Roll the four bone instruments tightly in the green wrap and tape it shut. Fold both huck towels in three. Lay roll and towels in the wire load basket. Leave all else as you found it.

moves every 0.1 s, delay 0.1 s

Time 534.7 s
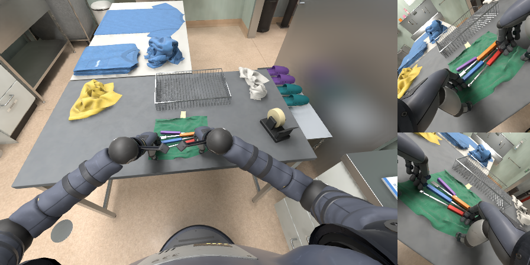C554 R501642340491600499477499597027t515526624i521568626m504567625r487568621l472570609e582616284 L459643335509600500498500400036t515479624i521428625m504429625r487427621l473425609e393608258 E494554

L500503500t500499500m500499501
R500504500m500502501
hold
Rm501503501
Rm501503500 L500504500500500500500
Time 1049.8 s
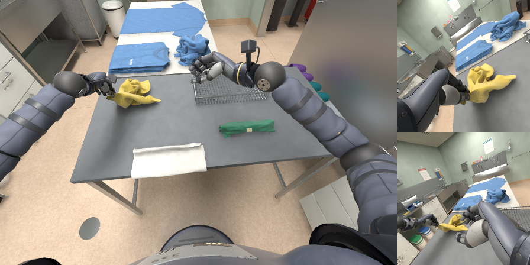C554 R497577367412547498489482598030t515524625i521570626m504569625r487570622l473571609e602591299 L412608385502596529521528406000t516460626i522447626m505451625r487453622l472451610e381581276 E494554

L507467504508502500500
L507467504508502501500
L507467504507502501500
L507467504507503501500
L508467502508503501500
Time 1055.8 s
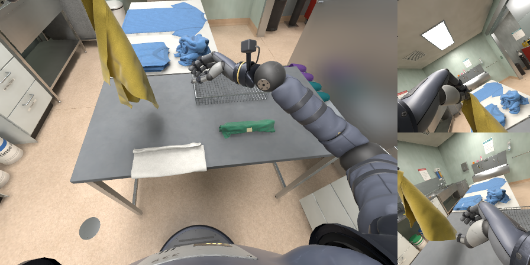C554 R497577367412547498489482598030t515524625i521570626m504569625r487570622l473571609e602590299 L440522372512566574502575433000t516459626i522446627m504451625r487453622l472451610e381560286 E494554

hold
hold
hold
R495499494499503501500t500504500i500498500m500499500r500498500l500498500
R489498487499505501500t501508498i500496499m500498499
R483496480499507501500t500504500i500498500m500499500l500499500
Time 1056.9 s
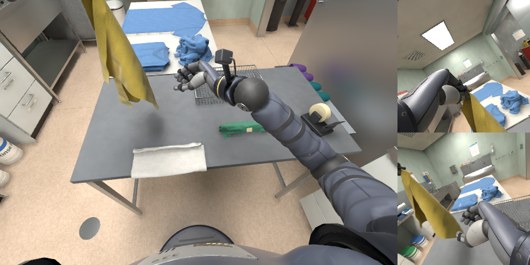C554 R483574352412544514510488599026t515527624i521567626m504567625r487568622l472570609e584604298 L440522372512566574502575433000t516459626i522446627m504451625r487453622l472451610e381559286 E494554

R478495478498509501500e464511503
R479495481498510501500e463508504
R480495485498510501500e462506504
R480496489498510501500e466500508
R481496493498510501500e470493512
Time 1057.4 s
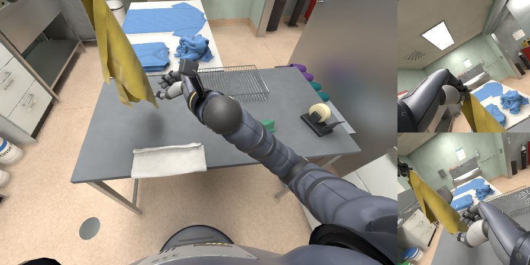C554 R472571343414543529528492596026t515527624i521567626m504567625r487568622l472570609e565609301 L440522372512566574502575433000t516459626i522446627m504451625r487453622l472451610e381560286 E494554

R482496496498510501500e469494510
R482496498498510501500e465496506
R481495499498511501500e464496503
R481495498498511501500e465494502
R481495498499511501500e469489506
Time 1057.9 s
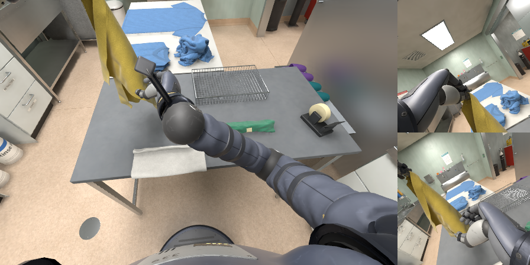C554 R462569342421542544547496588026t515527624i521567626m504567625r487568622l472570609e547606304 L440522372512566574502575433000t516459626i522446627m504451625r487453622l472451610e381560286 E494554

R482496499499511501500e473484510
R482496500498510502500e475480512
R481497501498509502500e476479511
R480498504499508501500e479479510
R480501508499505500500e486480510
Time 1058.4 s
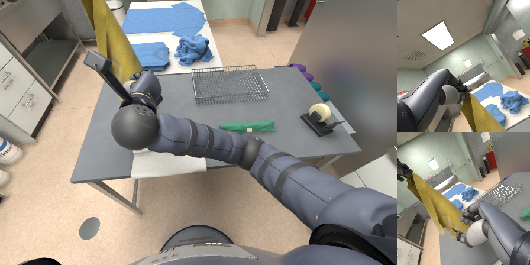C554 R452567343429541557562500578026t515527624i521567626m504567625r487568622l472570609e533595309 L440522372512566574502575433000t516459626i522446627m504451625r487453622l472451610e381560286 E494554

R482503511e493482510
R486503511e497486509
R490503508e498490506
R495501504e499495503
R498500501e500498501
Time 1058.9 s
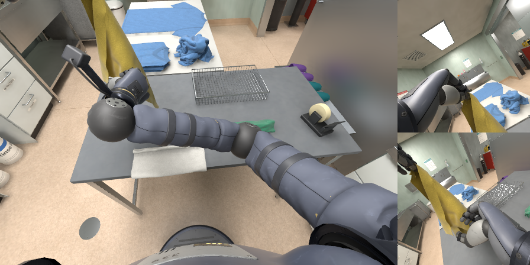C554 R445569348430542558564500577026t515527624i521567626m504567625r487568622l472570609e531588313 L440522372512566574502575433000t516459626i522446627m504451625r487453622l472451610e381560286 E494554

hold
hold
R501500500
hold
L500500500
hold
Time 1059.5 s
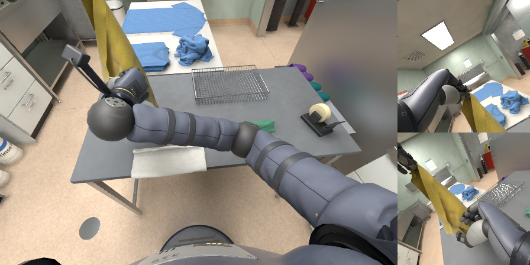C554 R445569348430542557563500577026t515527624i521567626m504567625r487568622l472570609e531588313 L440522372512566574502575433000t516459626i522446627m504451625r487453622l472451610e381560286 E494554

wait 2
R500500500
R498501501e500497502
R496502502e500493504
R493502504e499492504
R491501505e497491504
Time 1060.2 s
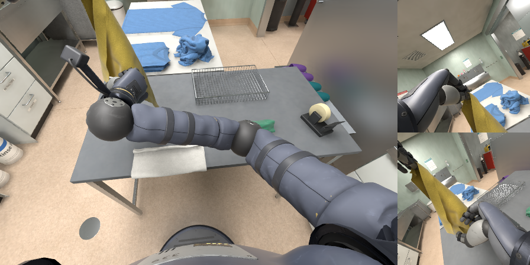C554 R444569349430542558564500577026t515527624i521567626m504567625r487568622l472570609e530586314 L440522372512566574502575433000t516459626i522446627m504451625r487453622l472451610e381560286 E494554

R490502505e496490504
R490502506e496490504
R490503507e496491503
R491503507e496491503
R491503506e497491503
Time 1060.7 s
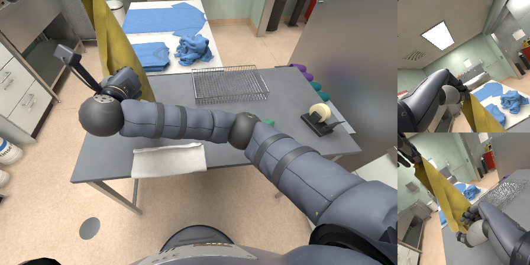C554 R438571352430542557564500577026t515527624i521567626m504567625r487568622l472570609e528581316 L440522372512566574502575433000t516459626i522446627m504451625r487453622l472451610e381560286 E494554

R491503506e496490503
R492503506e497490503
R494503506e498493502
R495502505e499493502
R497502504e499492503
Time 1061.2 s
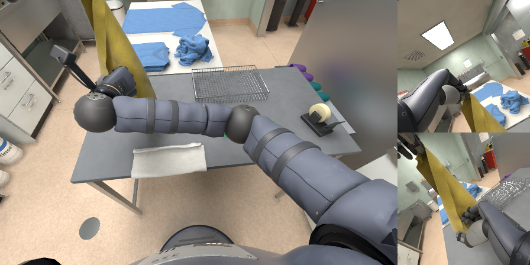C554 R434573356430542557564500577026t515527624i521567626m504567625r487568622l472570609e527576317 L440522372512566574502575433000t516459626i522446627m504451625r487453622l472451610e381560286 E494554

hold
hold
hold
R500500500
hold
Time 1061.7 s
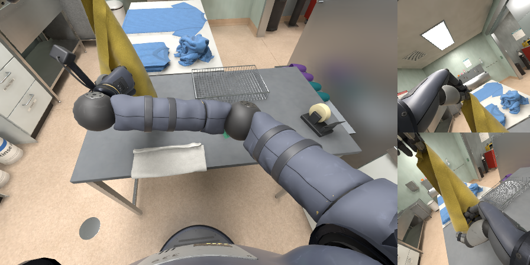C554 R433573356430542557564500577026t515527624i521567626m504567625r487568622l472570609e527575318 L440522372512566574502575433000t516459626i522446627m504451625r487453622l472451610e381560286 E494554

hold
hold
R500500499t500503500i500496500m500497500r500496500l500497500
R500500499501500499500t500504500i500494500m500495500r500494500l500495500e501493503
Rt500504500r500494500l500495500
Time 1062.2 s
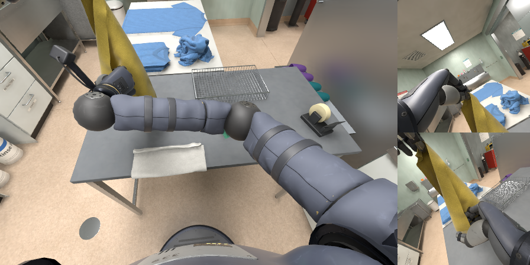C554 R433573356430542557563500577023t515528624i521565626m504566625r487566622l472569609e526574318 L440522372512566574502575433000t516459626i522446627m504451625r487453622l472451610e381560286 E494554

R501499500500500500500t500504500i500494500m500495500r500494500l500494500
Rt500504500i500494500m500495500r500494500l500494500
Rt500504500i500494500m500495500r500494500l500494500
Rt500504500i500494500m500495500r500494499l500494500
Rt500504500i500494500m500495500r500494499l500494500
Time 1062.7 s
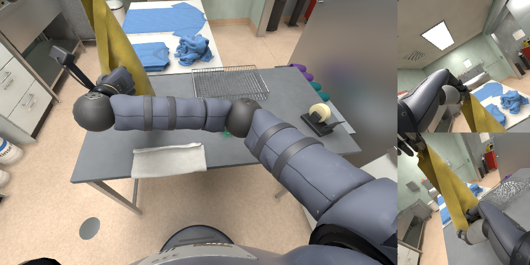C554 R433573356430542558563500577008t515534624i521556626m504558625r487556622l472559610e527573319 L440522372512566574502575433000t516459626i522446627m504451625r487453622l472451610e381560286 E494554

Rt500504500i500493499m500495500r500494500l500494500
Rt500504500i500493498m500495500r500495500l500494500
Rt500505500m500495500r500495500l501494500
Rt500506500m500495500
Rt500507500m500495500
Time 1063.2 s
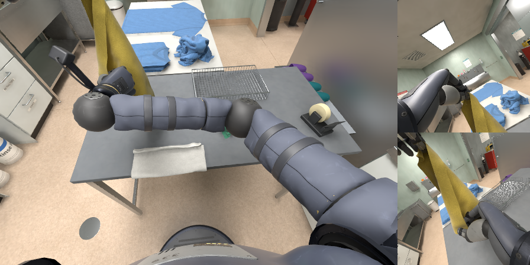C554 R433573356430542558563500577000t515537625i521550625m504551626r487548622l472550610e527573319 L440522372512566574502575433000t516459626i522446627m504451625r487453622l472451610e381560286 E494554

Rt500509497i500496499m500497499
Rt502522491i499488495m501494496
Rt503532484i498481492m501491494
Rt504534483i497481491m501490494
Ri497481491m501490495
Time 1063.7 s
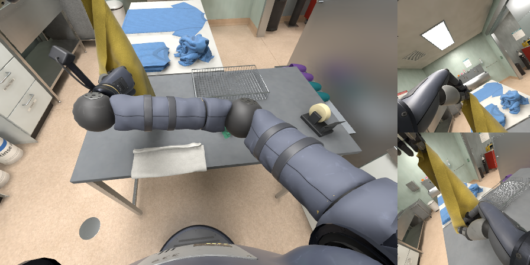C554 R433573356430542558563500577000t515541625i522551626m504549626r487547622l473549610e527573319 L440522372512566574502575433000t516459626i522446627m504451625r487453622l472451610e381560286 E494554

hold
hold
hold
R504500499501499498500e504496503 L498498499
R509499499501498495500e510490507 L496497498499500500500
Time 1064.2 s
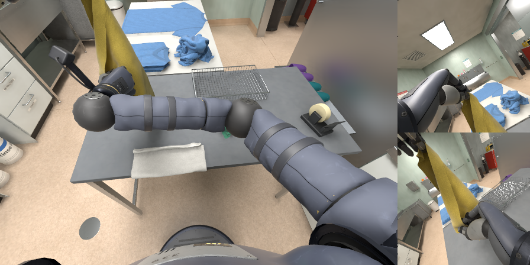C554 R433573356430542557563499577000t516541625i522550626m505549626r487547622l473549610e527573319 L440522372512566574502575433000t516459626i522446627m504452625r487453622l472451610e381560286 E494554

R513498500502498494500e513487509 L495497498
R514497500502498493500e514486509 L495497498499499500500
R514497500502497492500e514482509 L494496498499499500500
R515496500502497492500e518478510 L493496497499500500500
R517495500502497492500e519480509 L492498496498500500500
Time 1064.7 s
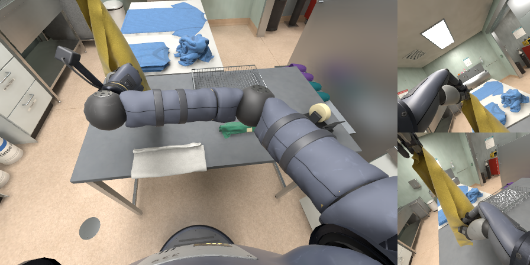C554 R440572356433549556559489580000t516542624i522550626m505549626r487547622l473549610e535564324 L437520371512567573502573432000t516459626i522446627m504452625r487453622l472451610e379558284 E494554

R518494500503496491500 L492498496
R519493501503496490500 L493499496498499501500
R519492501503497490500 L493500496
R519491501503497489500 L492501496498499500500
R519490501503496489500 L491502495
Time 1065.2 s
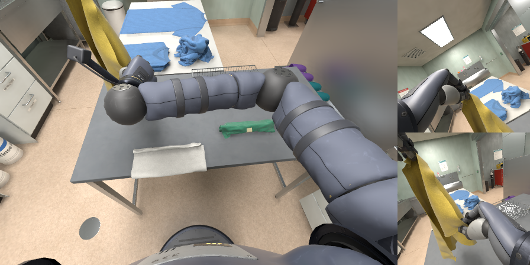C554 R450569356439557555550475583000t515542624i522550626m505549626r487547622l473549610e545557327 L432520368510570571502571430000t516459626i522446627m504452625r487453622l472451610e377557282 E494554

R519489502503495489500e522482504 L492502494498500500500
R519488502503496489500 L493503494498500501500
R519487502503496489500 L493503494498499501500
R519486502503496489500 L494505494498499500500
R518485502503496488500 L495507494498499500500
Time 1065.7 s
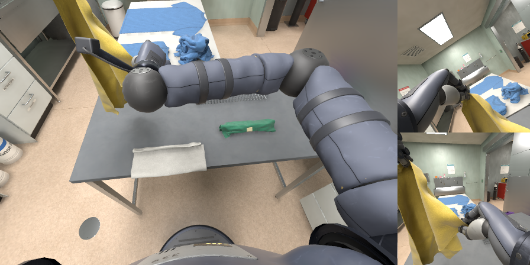C554 R461562357448566554537461584000t515542624i522550626m505549626r487547622l473549610e556547328 L428521365509572569503569427000t516459626i522446627m504452625r487453622l472451610e374556278 E494554

R517484502504496488500 L495507494
R515484503504495488500e517479498 L496507493498500500500e494498489
R515484503503495489500e517478497 L497508493498500500500
R514483502503496489500 L497508493498499500500
R513483502503496489500 L498509494498499500500
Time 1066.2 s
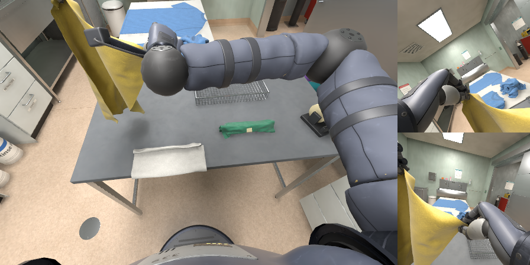C554 R470555359458573554520449584000t515542624i522550626m505549626r487547622l473549610e565538327 L426526362509574566504566425000t516459626i522446627m504452625r487453622l472451610e372558273 E494554

R511483503503496490500e512490497 L499509494498499500500
R510484503503496490500e510492497 L501509494
R509484502503496490500e509487496 L502509494498500501500
R508483502503497491500 L502509495
R507484502503497491500 L502508495499499500500
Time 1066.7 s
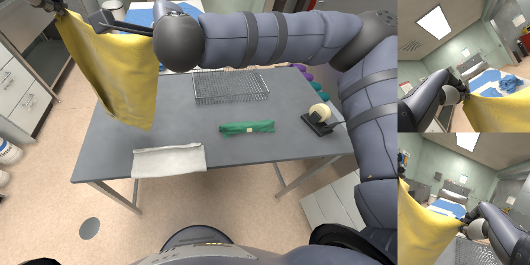C554 R476546360469577556503442581000t515543624i522550626m505549626r487547622l473549610e571531325 L426531359508577564504564423000t516459626i522446627m504452625r487453622l472451610e370559270 E494554

R506486502502497491500 L502508495499499500500
R505487501502497492500 L503508496498500500500
R504488501502497493500 L504507496498500500500
R503489501502497494500 L504506496
R503490501502498495500 L503505497
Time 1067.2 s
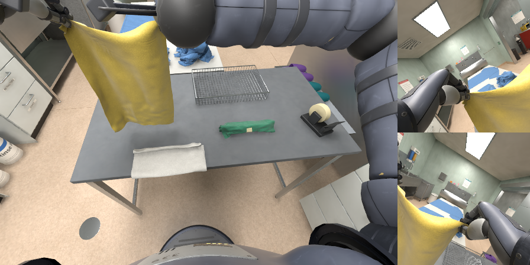C554 R479539361477578558490439579000t515543624i522550626m505549626r487547622l473549610e573525323 L427535356507578562505562422000t516459626i522446627m504452625r487453622l472451610e370560269 E494554

L501503498
hold
R500500500 L500500500
hold
hold
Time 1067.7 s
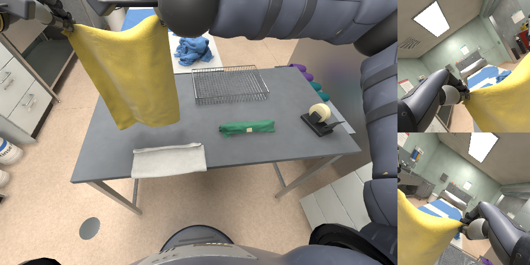C554 R480537362479578559487438578000t515543624i522550626m505549626r487547622l473549610e574524323 L428537356507578562505562421000t516459626i522446627m504452625r487453622l472451610e370560269 E494554

hold
hold
hold
hold
hold
